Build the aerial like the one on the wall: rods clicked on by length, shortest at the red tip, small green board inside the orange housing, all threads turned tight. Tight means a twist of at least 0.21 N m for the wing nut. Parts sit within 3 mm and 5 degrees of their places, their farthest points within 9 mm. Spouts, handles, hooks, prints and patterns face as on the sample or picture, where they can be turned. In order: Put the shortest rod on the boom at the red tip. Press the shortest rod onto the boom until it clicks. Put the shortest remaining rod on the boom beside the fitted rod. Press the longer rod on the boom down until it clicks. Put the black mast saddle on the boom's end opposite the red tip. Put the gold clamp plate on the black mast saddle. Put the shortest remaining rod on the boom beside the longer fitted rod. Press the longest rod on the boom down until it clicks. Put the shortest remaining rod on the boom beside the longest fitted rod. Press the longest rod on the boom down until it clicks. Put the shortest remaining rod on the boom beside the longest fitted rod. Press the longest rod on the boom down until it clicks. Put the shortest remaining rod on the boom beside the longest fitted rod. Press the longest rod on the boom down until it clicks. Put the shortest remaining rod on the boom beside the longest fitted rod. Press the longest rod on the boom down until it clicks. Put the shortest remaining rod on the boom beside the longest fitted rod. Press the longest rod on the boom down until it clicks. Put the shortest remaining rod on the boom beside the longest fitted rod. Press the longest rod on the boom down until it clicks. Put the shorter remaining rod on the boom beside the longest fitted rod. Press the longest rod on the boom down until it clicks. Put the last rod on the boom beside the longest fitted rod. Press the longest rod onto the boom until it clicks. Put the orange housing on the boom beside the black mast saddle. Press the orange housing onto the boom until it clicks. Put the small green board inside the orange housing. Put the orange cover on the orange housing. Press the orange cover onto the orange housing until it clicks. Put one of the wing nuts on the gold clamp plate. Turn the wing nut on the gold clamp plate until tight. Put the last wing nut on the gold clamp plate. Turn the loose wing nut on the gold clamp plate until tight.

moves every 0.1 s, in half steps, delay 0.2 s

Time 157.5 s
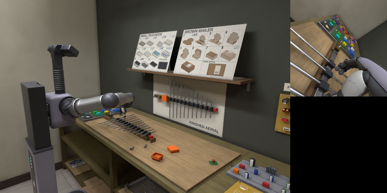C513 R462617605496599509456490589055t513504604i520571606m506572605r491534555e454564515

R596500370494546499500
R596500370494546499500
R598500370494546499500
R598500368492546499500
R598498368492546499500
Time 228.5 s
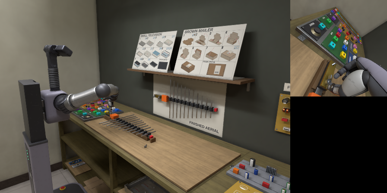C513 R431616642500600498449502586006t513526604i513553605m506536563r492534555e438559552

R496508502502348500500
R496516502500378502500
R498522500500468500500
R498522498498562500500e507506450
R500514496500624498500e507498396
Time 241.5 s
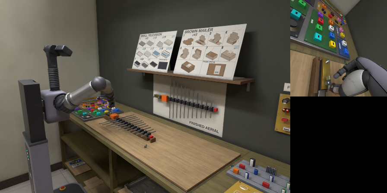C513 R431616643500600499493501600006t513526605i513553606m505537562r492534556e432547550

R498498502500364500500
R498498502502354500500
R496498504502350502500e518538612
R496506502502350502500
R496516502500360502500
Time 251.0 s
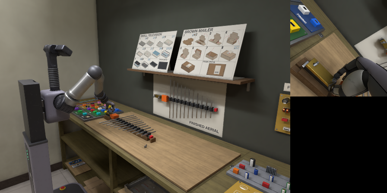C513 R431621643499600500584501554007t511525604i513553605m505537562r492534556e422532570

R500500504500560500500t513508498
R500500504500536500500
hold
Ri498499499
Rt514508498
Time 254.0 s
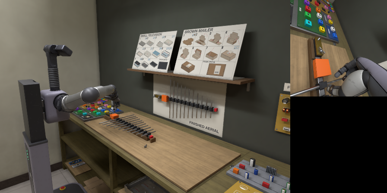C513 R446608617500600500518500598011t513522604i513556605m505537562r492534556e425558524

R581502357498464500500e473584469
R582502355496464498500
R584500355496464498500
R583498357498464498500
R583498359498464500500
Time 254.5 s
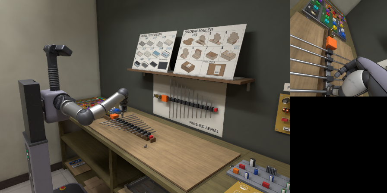C513 R463609586500600500491500600011t513522604i513556605m505537562r492534556e420587513

R583498359498464500500
R583500359496464500500
R578512371496466500500
R569526380496468500500
R557542405496474498500
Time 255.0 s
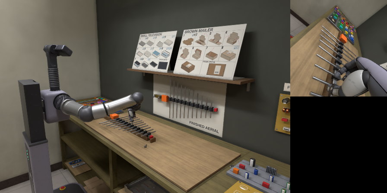C513 R481609555499600501464499593011t513522604i513556605m505537562r492534556e422582515

R540556435496480496500
R523552468496486496500
R509534487
hold
hold
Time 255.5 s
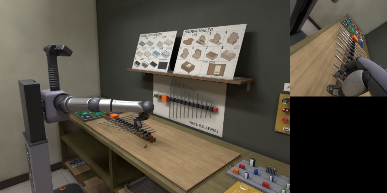C513 R491619539500600500449500586011t513522604i513556605m505537562r492534556e432573527

hold
hold
hold
R498498504
hold
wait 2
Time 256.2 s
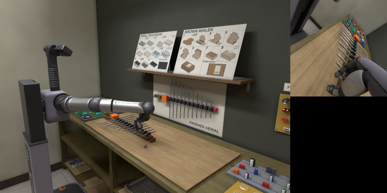C513 R491620539500600500449500586011t513522604i513556605m505537562r492534556e433574528

B500499500
B500490500
B500476500
R500502498 B500462500
B500459500
B501466500
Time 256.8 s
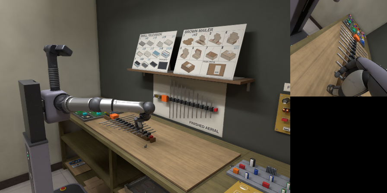C513 R493620537501600499449501586011t513522604i513556605m505537562r492534556e435574525

B501482500
hold
hold
hold
hold
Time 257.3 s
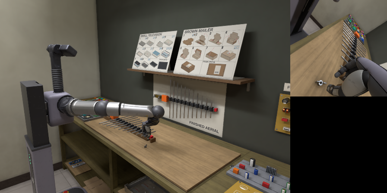C513 R503621525500600500449500586011t513522604i513556605m505537562r492534556e444573514

hold
hold
hold
hold
hold
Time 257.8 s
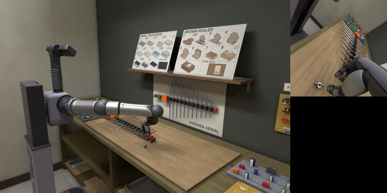C513 R502621525500600500449500586011t513522604i513556605m505537562r492534556e444574515

R498522500
R498546498
R498564496
R498564496
R498554500
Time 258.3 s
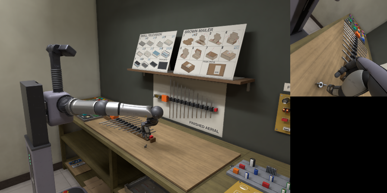C513 R502624525500600500449501586011t513522604i513556605m505537562r492534556e444575515

R496542502500498500500
R496524502
hold
R498502500
hold
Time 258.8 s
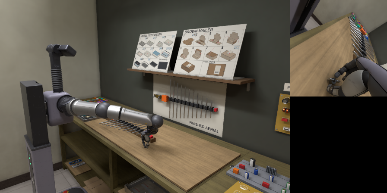C513 R502635525500600500448500586011t513522604i513556605m505537562r492534556e445578516

hold
Rt500504500i500497500
hold
Rt500504500i500496500
Rt500504500i500495500
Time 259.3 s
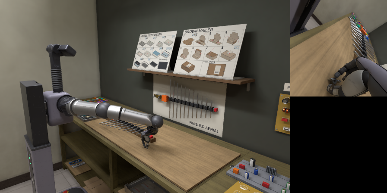C513 R502635525500600500448500586010t513524604i513556605m505537562r492534556e446578517

Rt500504500i501495500
Ri501494500
Rt500504500i501493499
Rt500504500i501492499
Rt500504500i501491499
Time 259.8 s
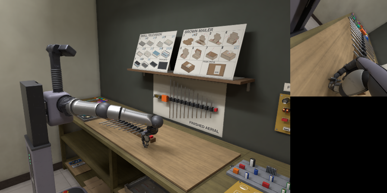C513 R502635525500600500448500586003t513529604i513554606m505537562r492534556e446578517

Rt500502499i501493498
Rt501506497i502489496m500500498r500500498
Rt501509496i502487495m500500497
R498496500i502489496r500500497
R498466504500498500500t501510497i502489496m500500497
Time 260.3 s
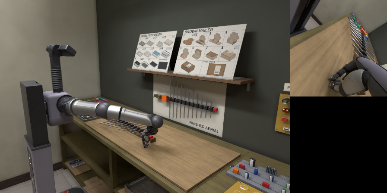C513 R502635525500600500448500586001t513530604i513551606m505537561r492534555e446579517

R493428511500496500500r500500498
R477394536500490500500m500500497r500500498
R458382562500482500500
R439396593500478500500t501510497i501490497m500500497r500500498
R426420612500476500500
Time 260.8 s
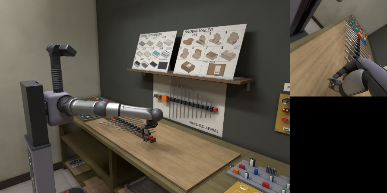C513 R501623528500600500445500584001t513530604i514550605m505537557r492534551e444575514

R418448627500476500500m500500498r500500498
R413468635500476500500
R411484638500476500500t501511497m500501498r500501498
R409492640502478502500
R409498640502478502500e516476526
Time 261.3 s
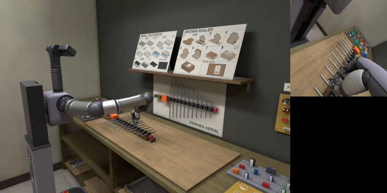C513 R485609553501600499431501573001t513530604i513550606m505537554r492534549e438574506

R411500640502478502500e524468540
R411502640502476502500t501510497r500501499e527458553
R411502640502476502500
R411502640502476502500
R411500640502476502500
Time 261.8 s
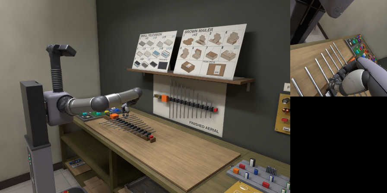C513 R466609583501600499420501560001t513531605i513550606m505538553r492535547e441568512

R409500642502476502500
R409502642502476500500
R409502642502478500500
R411502642502478502500
R411502642502478502500
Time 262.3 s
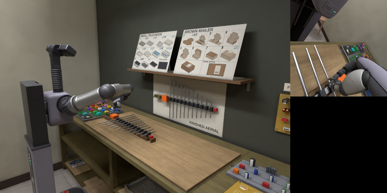C513 R447608612501600499410501544001t513531605i513550606m505538553r492536547e447555533

R411504642502476502500
R409508640502476502500
R414518633502478502500
R432536602502482502500
R456550566502488500500
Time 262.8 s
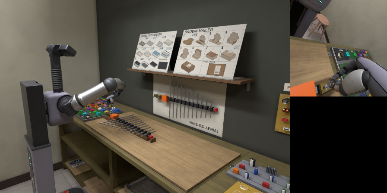C513 R429609642501600499404501528001t513531605i513550606m505538553r492536547e446550564

R479542532502492500500
R491524511
hold
hold
hold
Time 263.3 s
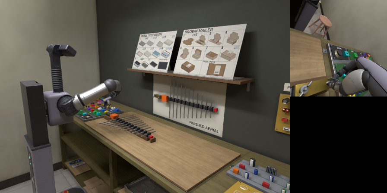C513 R422617653500600500402500520001t513531605i513550606m505538553r492536547e443555580

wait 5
Re511518493
Re521538490
Rt501511496r500501500e527556486
Re527566488
Re523568490
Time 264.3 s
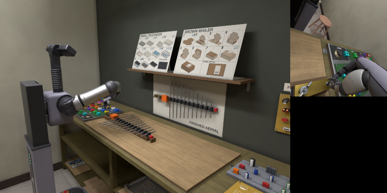C513 R421617653500600500402500520001t513531605i513550606m505538553r492536547e444558580

Re519568494
Re514570497
Re510572499
Re506560501
hold
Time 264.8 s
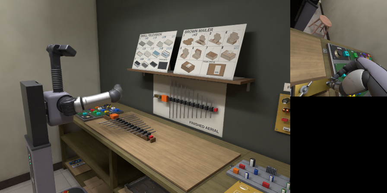C513 R422617653500600500402500520001t513531604i513551606m505538553r492536547e449572578

R498498498
R496498498500500500500
R498498500
hold
R498500502
R498506500504500502500
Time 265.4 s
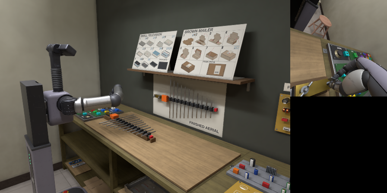C513 R422617653500600500402500521001t513531604i513551606m505538553r492536547e450579578

R498510502508500505500
R500518502
R498520502
R498518500
hold
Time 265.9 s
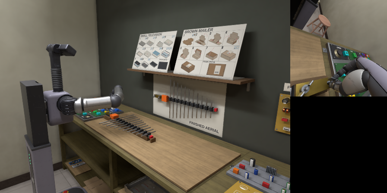C513 R422618654498600503402498521001t513531604i513551606m505538553r492536547e450581577

hold
hold
R498502502500550500500
R498502500500598500500e523482424
R498502498500632500500
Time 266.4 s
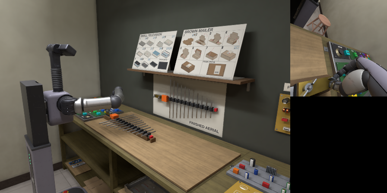C513 R422620653498600503402497521001t513531604i513550606m505538553r492536547e450582577

R496500500502634500500e507412420
R496500502502622502500e486372451
R496500502504606502500e462342480
R498500500502596502500
R498502500500592502500t503511496i501491497
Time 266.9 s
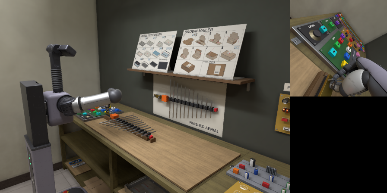C513 R422621653502600503456498590001t511530604i513550606m505538553r492536547e453569562

R498502500500596502500
R498502500500600500500e464454541
R498500502502610500500
R500500502502626500500
R500500502502640500500
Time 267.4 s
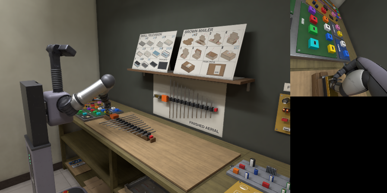C513 R421621653503600501525498597000t511531604i513551606m505538553r492536547e443545566

R500500502500648498500e430488612
R498502502498652498500
R498502502498652500500t503511497e434522606
R496502500500628500500
R496502498500580500500
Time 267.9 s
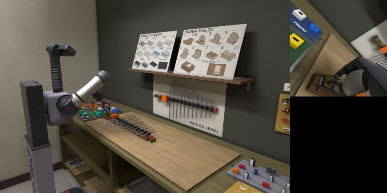C513 R422621654504600499592497538001t512531604i513551606m505538553r492536547e430541586

hold
hold
R498502500498502502500
hold
hold
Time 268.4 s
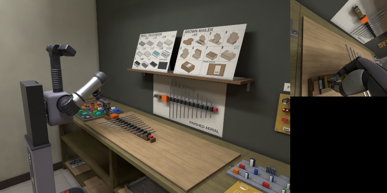C513 R421621653503600497598497481001t512531604i513550606m505538553r492536547e423544597

hold
R500498498504454504500t502506498i501495499e527490466
R502494498505406507500t500501500i500499500
R500488498505368509500t500499500i500501500e569480400
R500482498502358504500t500497500i500502500e572492390
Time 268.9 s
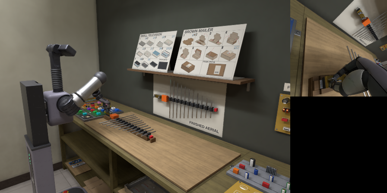C513 R421621654502600498600498494001t513531604i513551606m505538553r492536547e424544596

R498480500500356502500i500503500e573508386
R498478500500358500500i500502500e568522390
R498480500502368500500t500499500i500500499m500500502r500499503
R498484500502382500500m500499505r500499504e537520427
R498488500502390500500m500499504r500499504
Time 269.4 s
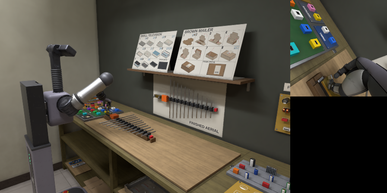C513 R421617653500600499556501583006t513527604i513554606m505538553r492536547e438543574

R498492502502396500500m500499506r500499505
R500494502502396500500t500499500
R502498502502394498500m500500504r500499504
R500500502500388498500e537600515
R498502502500382500500m500500502
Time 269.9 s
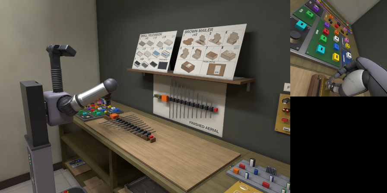C513 R421615653500600500478500598005t513527605i513553605m506536560r492534554e447551562

R498508500500372500500
R496514500502374502500e495570578
R496512500502408502500e490546561
hold
hold
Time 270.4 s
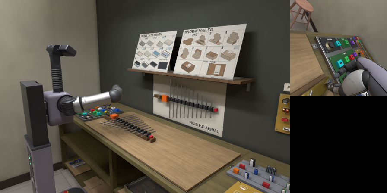C513 R422617653500600500411500545006t513526605i513553605m506536562r492534556e451570571

hold
hold
R498508502500548498500
R498516502500594498500e514470435
R498514498500624498500e509444423
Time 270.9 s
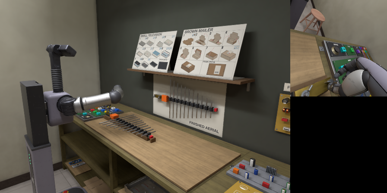C513 R422617653500600500406500534006t513526605i513553605m506536562r492534556e450573575

R496504498502628500500
R496500500502618502500
R496498502502606502500t500504499i500497499m500500499
R496498502502598502500t501509498i501493498m500500498r500500498
R496498500502596502500t501508498m500500497
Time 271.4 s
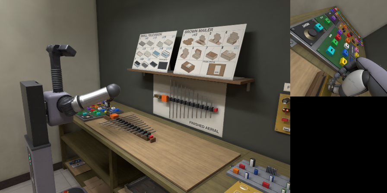C513 R422620653501600500465501594006t512526605i513554605m506536563r492534556e450560563

R498498500502596502500t501503499i500498500m500500497r500500497
R498498502500598500500t502503499i500498500m500500497
R500498502500610500500t502504499i500496499m500500497r500500498
R498498502500626500500t502502500i500498500r500500498
R500498502502638500500r500501498e428478588
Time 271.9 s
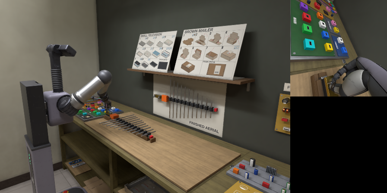C513 R421620653500600499535501594002t511529604i513552605m506536558r492534552e437539569

R498498502502642498500t501503499i500498499
R498500502500644498500t501504499i500497499e433510594
R498500500500642498500t501503499i500498499
R496498500500608500500i500499500m500500501r500500501
R498498500500560500500t502502500
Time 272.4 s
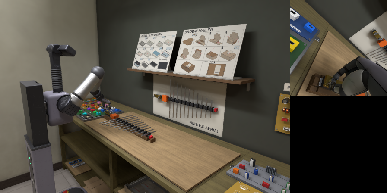C513 R422620654500600500598500519003t511528604i513551605m506536557r492535550e422535587

R498496498500488500500m500500502r500499502e509498491
R500492498500422500500t502501500i500499500
R500486498500376500500m500500502r500499502e554474419
R500482500500356500500e569482400
R498482500500350500500t500497500i499501500m499500502r500500503e580500391
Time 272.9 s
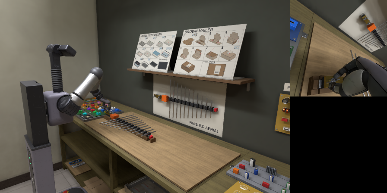C513 R422619654500600500600500509002t512529604i513551605m506536559r492534552e419536592

R498482498500350500500e582518391
R498486498502362500500i500501500m500500502e575532404
R498490500502378500500e567544426
R498496500502392500500e561558447
R498498502502398500500
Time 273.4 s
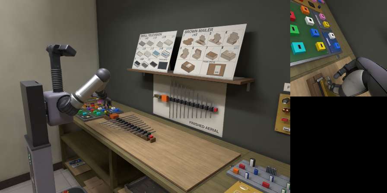C513 R421616653500600499539501592005t512526604i513552605m505536561r492534555e434536570

R500498502502400498500
R500498502500400498500
R500500500500392498500e547610508
R500500500500382500500
R498500500500370500500
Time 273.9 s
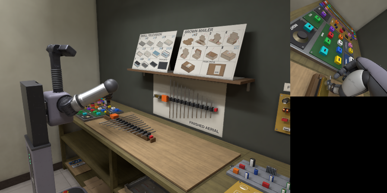C513 R421615653500600499466501594005t512526604i513552605m506536562r492534555e447552562

R498498502502360500500e496576586
R496502502502352500500
R496512502500350502500
R496520500500394502500
R496522500500488500500
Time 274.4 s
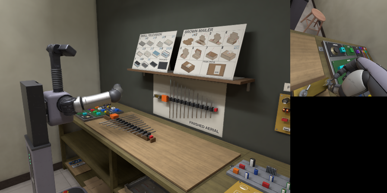C513 R422616654501600500402501522005t512526604i513552605m506536562r492534555e450571575

R498518498500578498500e530500434
R500510496500630498500e542484391
R500504496500642500500
R498500500502638500500
R498498500502630500500
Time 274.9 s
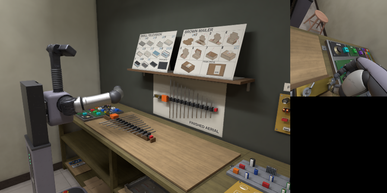C513 R422620653501600500408501539006t511526604i513553605m506536562r492534555e450573577

R496498500502616500500t502500501
R496498500502602502500
R496498500502592502500
R498498500502588502500i499499500e423386525
R498498500500588502500
